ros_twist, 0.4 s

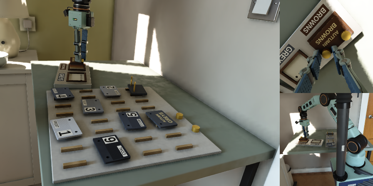R 489 362 75, 0 0 -100, 74 68 0, 29. Base. Camera 195 -588 319, 50 78 -37, 86 -50 11

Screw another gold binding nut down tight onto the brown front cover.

twist: {linear: {x: -0.001, y: -0.001, z: 0.000}, angular: {x: 0.00, y: 0.00, z: 2.24}}
gripper: {position: 0.029}
cmd_vel: {linear: {x: 0.000, y: 0.000}, angular: {z: 0.000}}
